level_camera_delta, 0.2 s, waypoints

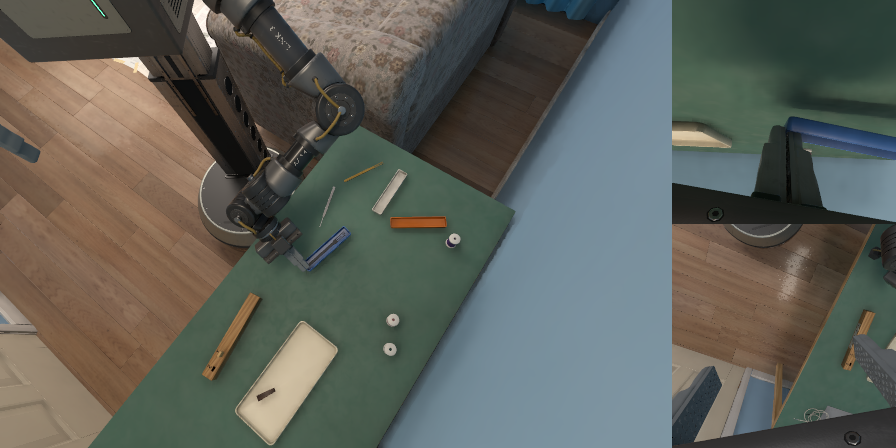R -526 372 253, 0 100 0, 100 0 -1, 110. L -148 831 187, 54 66 -52, 76 -12 64, 1. Camera 1671, -7 94 34, 100 7 0

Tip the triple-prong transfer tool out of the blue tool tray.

R500500500 L522496493524537476499
